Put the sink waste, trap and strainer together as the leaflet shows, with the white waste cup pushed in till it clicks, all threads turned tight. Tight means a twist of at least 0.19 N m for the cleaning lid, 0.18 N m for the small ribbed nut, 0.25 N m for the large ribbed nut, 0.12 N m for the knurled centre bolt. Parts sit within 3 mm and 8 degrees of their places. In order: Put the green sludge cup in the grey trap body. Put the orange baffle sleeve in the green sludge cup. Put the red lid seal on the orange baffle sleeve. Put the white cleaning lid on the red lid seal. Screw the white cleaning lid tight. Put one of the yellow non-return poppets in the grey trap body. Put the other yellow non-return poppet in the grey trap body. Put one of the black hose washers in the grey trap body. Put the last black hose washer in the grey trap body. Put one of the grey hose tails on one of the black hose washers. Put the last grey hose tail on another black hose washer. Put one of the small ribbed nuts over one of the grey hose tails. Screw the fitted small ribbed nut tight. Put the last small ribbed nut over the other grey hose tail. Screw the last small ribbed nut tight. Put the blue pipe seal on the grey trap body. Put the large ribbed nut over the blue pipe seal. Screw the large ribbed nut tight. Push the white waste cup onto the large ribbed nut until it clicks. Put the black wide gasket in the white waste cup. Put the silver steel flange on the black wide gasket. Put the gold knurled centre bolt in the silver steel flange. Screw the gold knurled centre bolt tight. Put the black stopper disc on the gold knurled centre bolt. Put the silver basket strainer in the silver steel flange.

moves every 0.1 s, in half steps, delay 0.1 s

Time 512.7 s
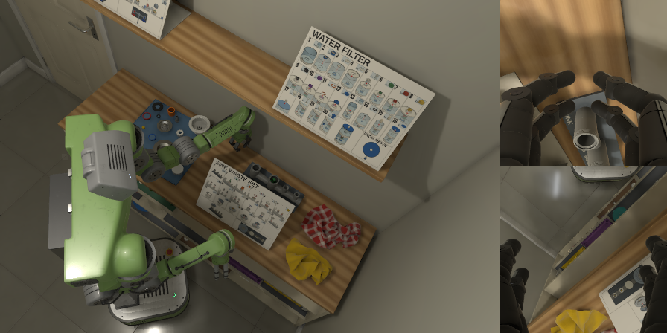C562 R515892345499600501479499598126t518426647i518574647m482574647r482426647e448857319 L536909494499600501578500562018t518517646i518483647m482483647r482517647e473851450

hold
hold
hold
L505496491502500501500
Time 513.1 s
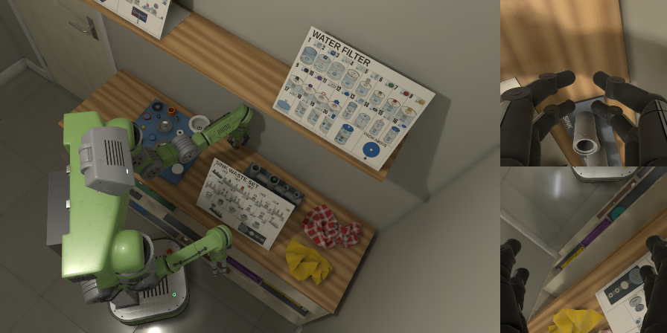C562 R513891349500600499479501598126t518426647i518574647m482574647r482426647e447857319 L534910497500600499578500563018t518517646i518483647m482483647r482517647e473851450

L502498494
R496508499e500508500 L496508499500500500500e499508502
R495522503e502526501 L493524502e501524502
R495538503e502540501 L495540503e501538502
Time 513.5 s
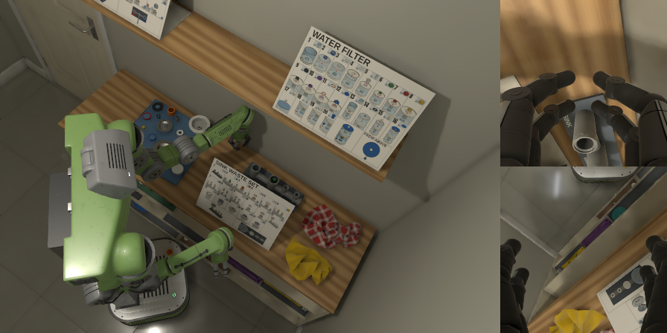C562 R514893347500600500479500598126t518426647i518574647m482574647r482426647e447859319 L535911496500600500578500562018t518517646i518483647m482483647r482517647e473854450

R498546499e502548501 L498546499e502544501
R499546498e502546501 L501542498e502544501
R499536496e502536501 L499532496e502540501
R499518498 L499514498
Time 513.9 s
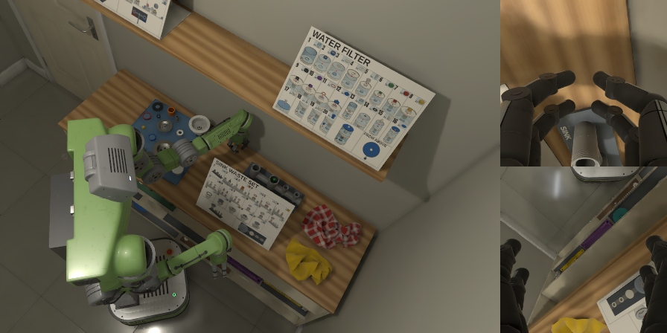C562 R513902348500600500479500598126t518426647i518574647m482574647r482426647e447868319 L534921497500600500578500562018t518517646i518483647m482483647r482517647e473863450

hold
hold
hold
R499500498 L499500498
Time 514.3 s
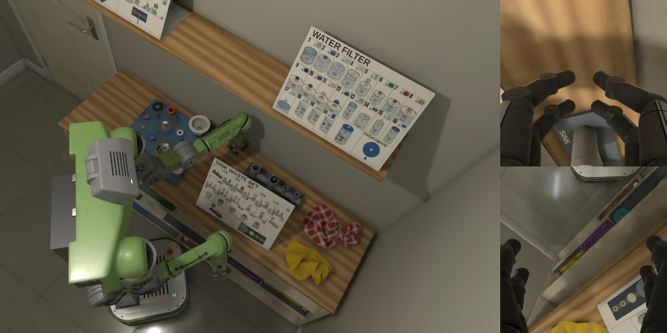C562 R513904348500600500479500598126t518426647i518574647m482574647r482426647e447869319 L534922497500600500578500563018t518517646i518483647m482483647r482517647e473864450

L499498498t500502500i500497500m500498500r500502500
L491492504t500508500i500492500m500492500r500508500
L478484511t500513500i500487500m500487500r500513500
L466476520t500515500i500485500m500485500r500515500
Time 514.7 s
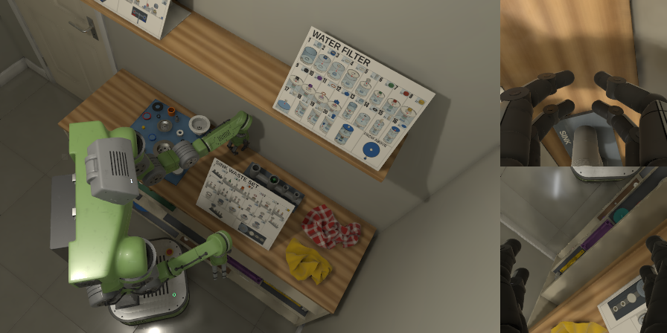C562 R513904348500600500479500598126t518426647i518574647m482574647r482426647e447869319 L533921497500600500578500563027t518522646i518479647m482479647r482521647e472864450

L453468527
L440458537
L430450545500498500500
L422448551
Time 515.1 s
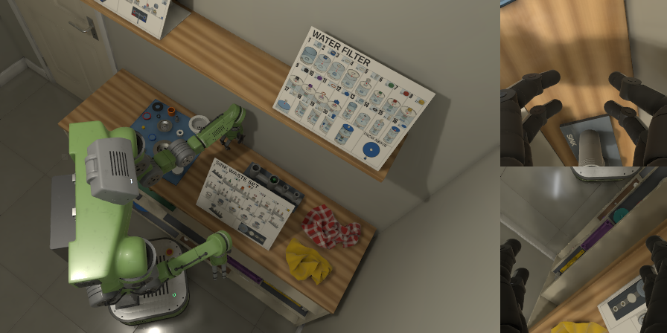C562 R513904348500600500479500598126t518426647i518574647m482574647r482426647e447869319 L523913504501600500578499563052t518534646i518466647m482467647r482533647e465862453

L417452554
L414464555
L412476557
L411486558499498502500
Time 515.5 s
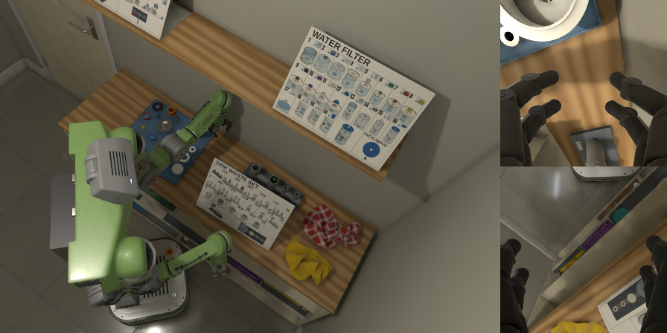C562 R513904348500600500479500598126t518426647i518574647m482574647r482426647e447869319 L508905515501600500577499563052t518534646i518466647m482466647r482534647e459859456

L411492558
L409496558
L409498558
L409500558
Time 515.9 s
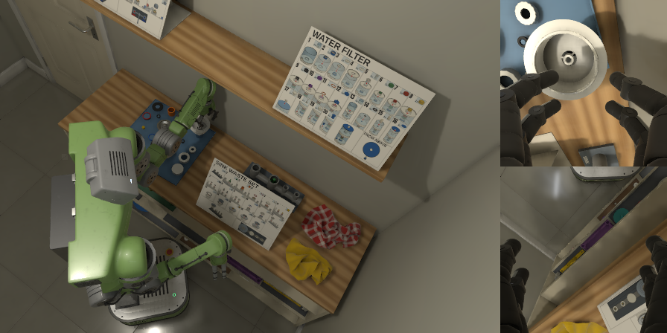C562 R513904348500600500479500598126t518426647i518574647m482574647r482426647e447869319 L486904529501600500577500564052t518534646i518466647m482466647r482534647e450856463

L409502558
L410510556502498501500
L412520555
L420538550
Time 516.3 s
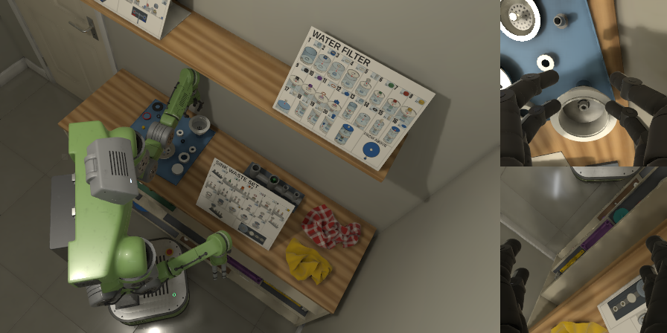C562 R513904348500600500479500598126t518426647i518574647m482574647r482426647e447869319 L467906542500600500576500565052t518534646i518466647m482466647r482534647e443855470

L427554546
L434564542502498501500
L440564537
L450556532
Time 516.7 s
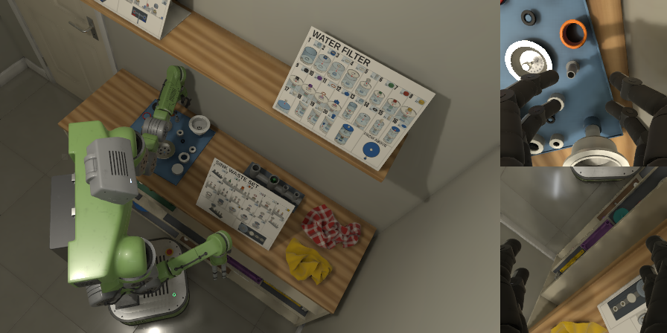C562 R513904348500600500479500598126t518426647i518574647m482574647r482426647e447869319 L454916551500600499576500565052t518534646i518466647m482466647r482534647e439857476

L460546524
L470530517
L481520509
L491508504
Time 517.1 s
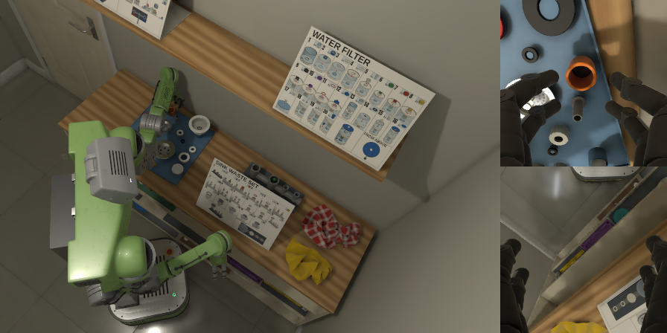C562 R513904348500600500479500598126t518426647i518574647m482574647r482426647e447869319 L444927558500600499576500565052t518534646i518466647m482466647r482534647e435858481

L496502501
hold
hold
hold
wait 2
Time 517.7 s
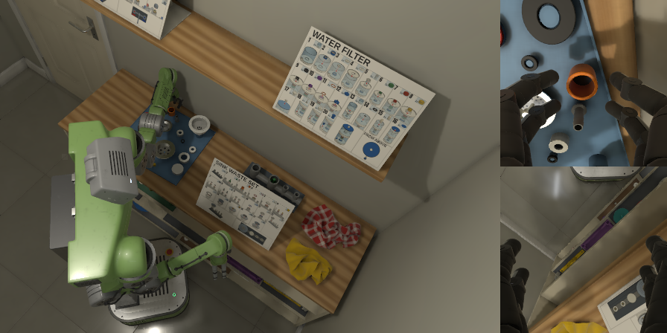C562 R513904348500600500479500598126t518426647i518574647m482574647r482426647e447869319 L443928558500600500576500565052t518534646i518466647m482466647r482534647e434858481

L497498497
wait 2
L499506498t500499500i500502500m500502500r500498500
L499516496t500496500i500505500m500505500r500495500
L499518496
L499516498t500496500i500505500m500505500r500495500
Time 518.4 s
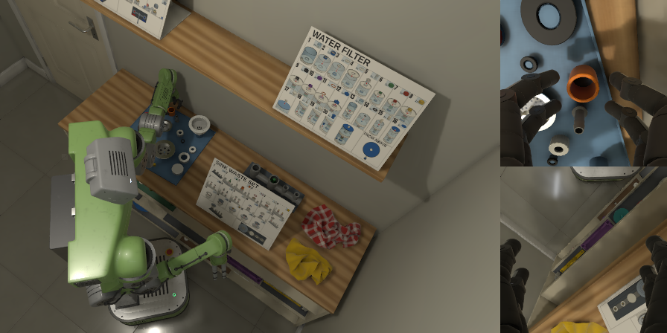C562 R513904348500600500479500598126t518426647i518574647m482574647r482426647e447869319 L443930558500600500576500565048t518532646i518468647m482469647r482531647e434859481

L499510498t500496500i500505500m500505500r500495500
L499504498t500496500i500505500m500505500r500495500
Lt500496500i500505500m500505500r500495500
Lt500496500i500505500m500505500r500495500
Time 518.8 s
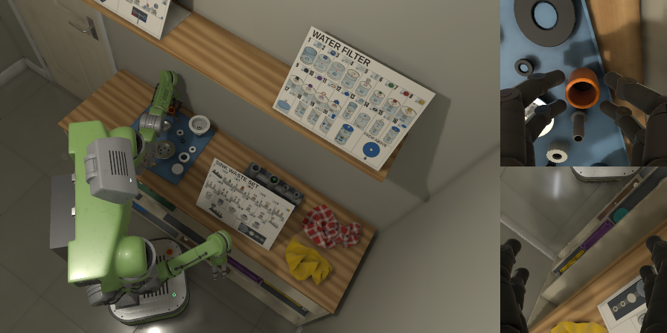C562 R513904348500600500479500598126t518426647i518574647m482574647r482426647e447869319 L443933558500600500576500565037t518527646i518474647m482474647r482526647e434859482

Lt500496500i500505500m500505500r500495500
Lt500496500i500505500m500505500r500495500
Lt500496500i500505500m500505500r500495500
Lt500496500i500505500m500505500r500495500
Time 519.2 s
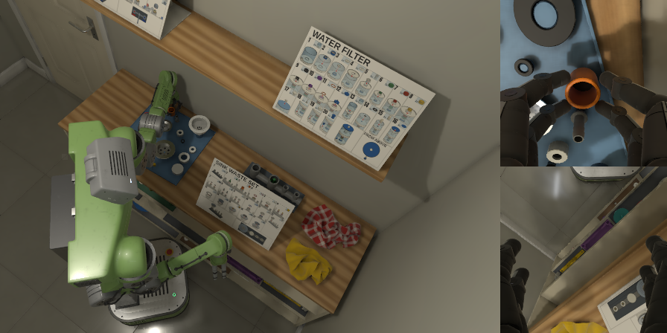C562 R513904348500600500479500598126t518426647i518574647m482574647r482426647e447869319 L443933558500600500576500565028t518523646i518479647m482479647r482521647e434859482

Lt500496501i500505500m500505500r500495500
Lt500496501i500500499m500502500r500500499
Lt500499500i500503499m500502499r500497499
Lt500497498i500508497m500508497r500492497
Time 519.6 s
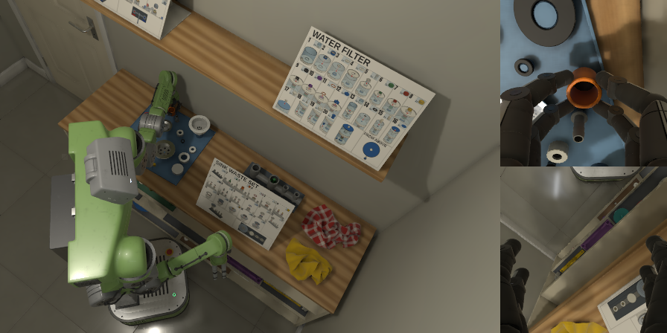C562 R513904348500600500479500598126t518426647i518574647m482574647r482426647e447869319 L443933558500600500576500565022t518519647i518482647m482482647r482519647e434859482

Lt500494496i500514495m500513495r500486495
Lt500494498i500511497m500510497r500489497
Li500509497r500490497
hold
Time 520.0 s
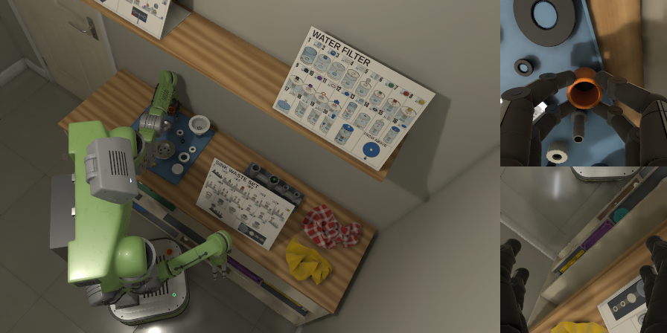C562 R513904348500600500479500598126t518426647i518574647m482574647r482426647e447869319 L443933558500600500576500565018t519518646i518484646m482485646r482517646e434859482

hold
L499490498i500507498
L499480498
L502462492
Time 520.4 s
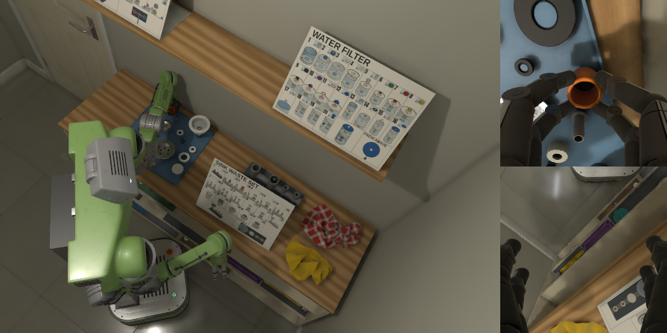C562 R513904348500600500479500598126t518426647i518574647m482574647r482426647e447869319 L443932558500600500576500565018t519518646i518484646m482485646r482516646e434859481

L510448488
L525438478t499494498i500509497m500509497r500490497
L540430468t499493497i500511496m500510496r500489496
L555426457i500512495m500512495r500487495
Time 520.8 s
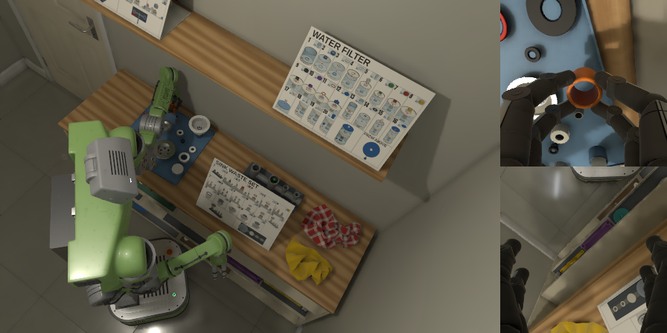C562 R513904348500600500479500598126t518426647i518574647m482574647r482426647e447869319 L447921555500600501576499565018t519518646i518484646m482485646r482516646e436858477

L563426451t500492497
L569428446
L571432445
L574444442
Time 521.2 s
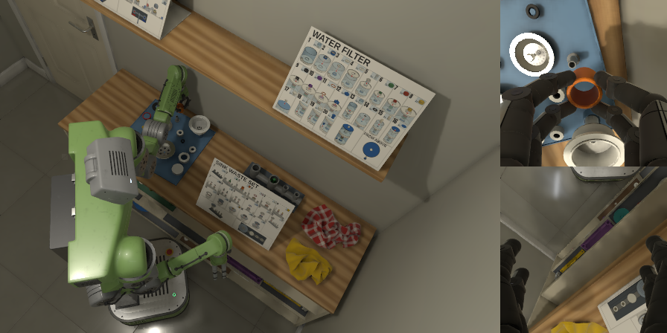C562 R513904348500600500479500598126t518426647i518574647m482574647r482426647e447869319 L461905545500600501576499565017t519518646i518484646m482485646r482516646e442855469

L577458438
L582476436
L587488433
L590494431
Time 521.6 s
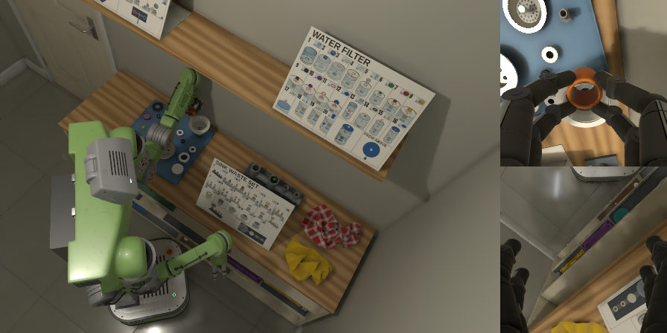C562 R513904348500600500479500598126t518426647i518574647m482574647r482426647e447869319 L478898532500600501576499565017t519518646i518484646m482485646r482516646e448855462

Re500502500 L590494431e533494470
L588496431
L586498430
L585502432
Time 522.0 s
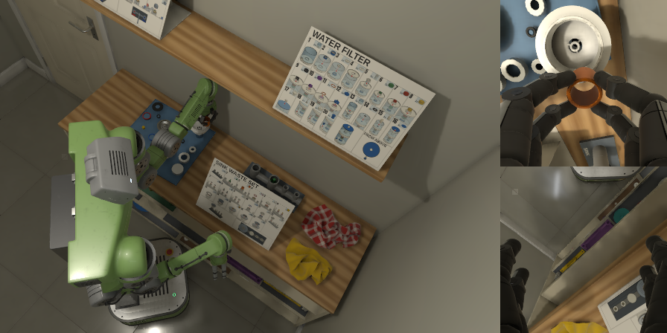C562 R513904348500600500479500598126t518426647i518574647m482574647r482426647e447869319 L497898518500600501576500565017t519518646i518484646m482485646r482516646e456855455

L587504433
L587506433
L585508432
L585508432
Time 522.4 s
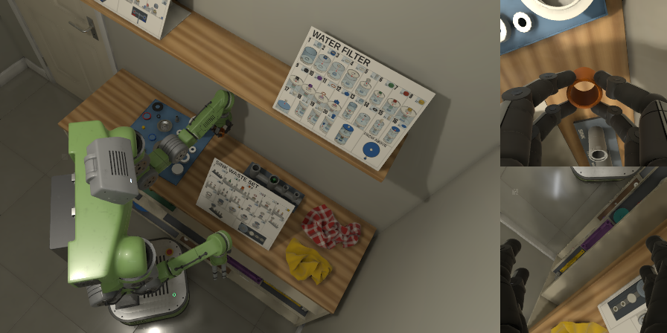C562 R513904348500600500479500598126t518426647i518574647m482574647r482426647e447869319 L516899504499600500576500565017t519518646i518484646m482485646r482516646e464856450

L585510432
L585510432
L585510434
L585510434
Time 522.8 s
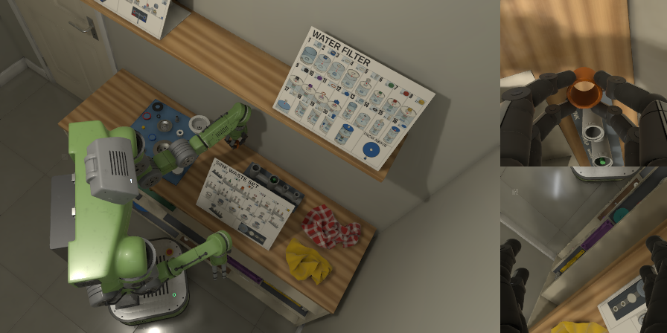C562 R513904348500600500479500598126t518426647i518574647m482574647r482426647e447869319 L535902489499600500576501565017t519518646i518484646m482485646r482516646e474857447

L585512432
L585512434t499492497i501512496m501511496r501487495
L582512436
L572510443i501512496m501511496r501487495
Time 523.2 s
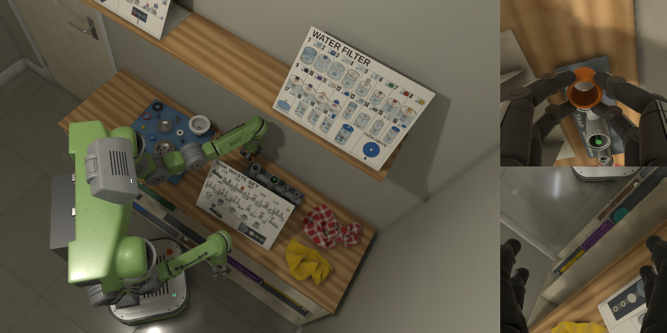C562 R513904348500600500479500598126t518426647i518574647m482574647r482426647e447869319 L553905476499600500576501565017t519518646i518484646m482485646r482516646e486854442

L558508454i501512496m501511496r501487495
L544504467i501512496m501511496r501487495
L530502475i501512496m501511496r501487495
L514500487i501512496m501511496r501487496
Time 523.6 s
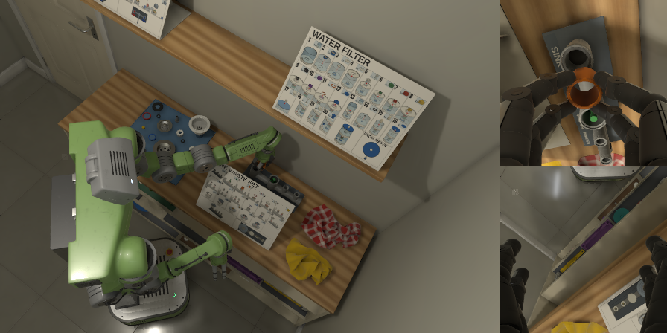C562 R513904348500600500479500598126t518426647i518574647m482574647r482426647e447869319 L565907466499600500576501565018t519518646i518484646m482485646r482516646e494851440

Li501512496m501511496r501487496
Li501512496m501511496r501487496
Li501512496m501511496r501487495
Li501512496m501511496r501487495
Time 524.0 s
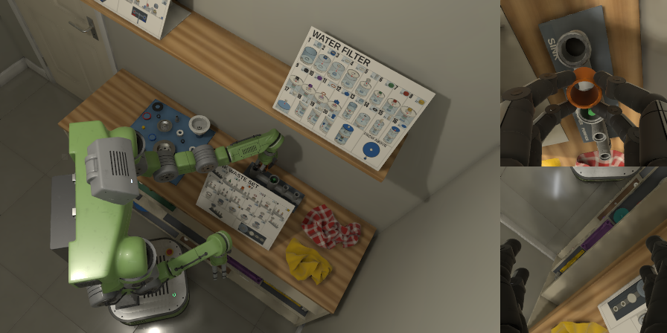C562 R513904348500600500479500598126t518426647i518574647m482574647r482426647e447869319 L567907465500600500576500565018t519517646i518484646m482485646r482516647e494851439

Li501512496m501511496r501487495
L498498499i502512496m502512496r502488495
L498500501i502512496m502512496r502488495
Li502512496m502512496r502488495
Li502512496m502512496r502488496
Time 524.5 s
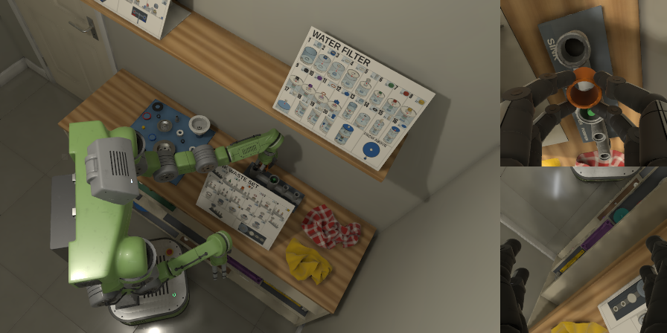C562 R513904348500600500479500598126t518426647i518574647m482574647r482426647e447869319 L567907466500600500576500565018t519517646i518484646m482485646r482516646e494851440

Li502512496m502512496r502488496
Li502512496m502512496r502488496
Li502512496m502512495r502487495 B503497500
Lt499492497i502512496m502512495r502487495 B511488500
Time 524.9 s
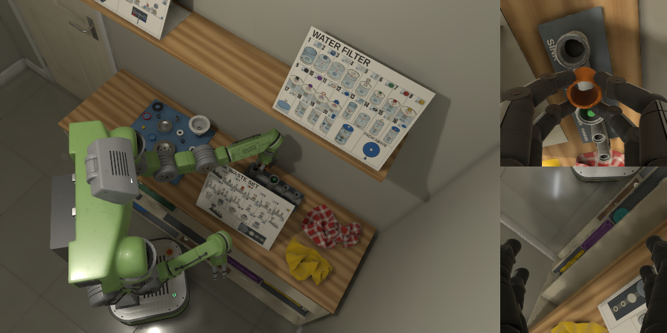C562 R513904347500600500479500598126t518426647i518574647m482574647r482426647e448869319 L567907466500600500576500565018t519517646i518484646m482485647r482516646e494851439

Li502512496m502512495r502487495 B519477500
Li502512496m502511495r502487495 B524472500
Li502512496m502511495r502487495 B520476499
Li502512496m502511496r502488496 B511487499
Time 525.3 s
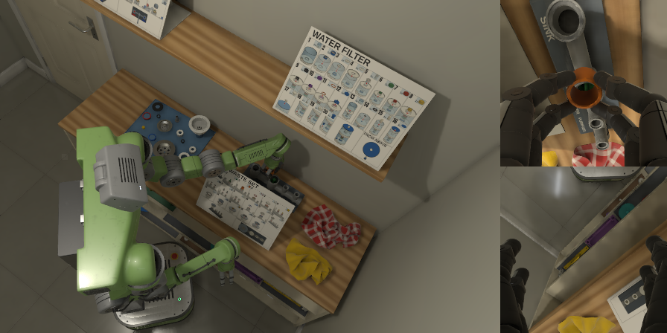C562 R525904338500600500479500598126t518426647i518574647m482574647r482426647e458869311 L578908457500600500576500565018t519517646i518484646m482485646r482516646e505851431

Li502512496m502512496r502488496
Li502512496m502512496r502488496
Li502512496m502512496r502488496
Li502512496m502512495r502488495
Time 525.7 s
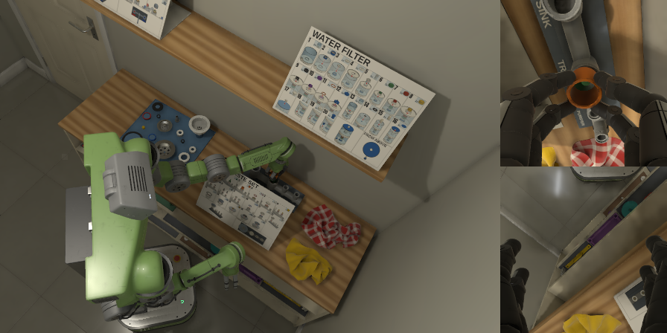C562 R524903339501600500479500598126t518426647i518574647m482574647r482426647e458869310 L577907458501600500576500565018t519517646i518484646m482485646r482516646e505851431

Li502512496m502512495r502488495
Li502512496m502512495r502488495
Li502512496m502512496r502488496
Li502512496m502511496r502488496
